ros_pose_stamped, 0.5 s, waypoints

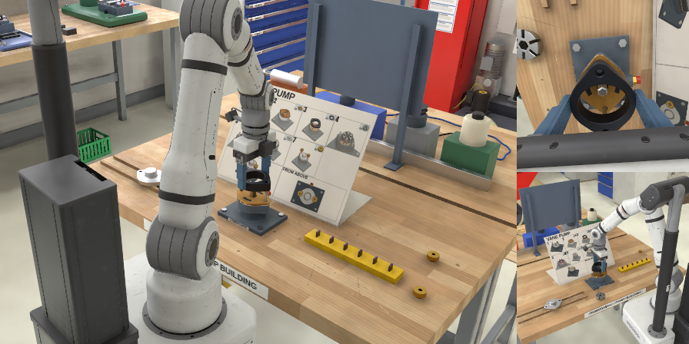R 439 205 966, 0 0 -100, 100 10 0, 80. Base. Camera -474 -720 1675, 63 62 -47, 72 -70 3
pose: {position: {x: 0.4394, y: 0.2049, z: 0.9664}, orientation: {x: 0.672, y: 0.741, z: 0.002, w: 0.000}}
gripper: {position: 0.0798}
base: {forward: 0.0000, left: 0.0000, turn_left: 0.000}

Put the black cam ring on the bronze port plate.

pose: {position: {x: 0.4394, y: 0.2050, z: 0.9560}, orientation: {x: 0.672, y: 0.741, z: 0.002, w: 0.001}}
gripper: {position: 0.0698}
base: {forward: -0.0002, left: 0.0000, turn_left: 0.000}
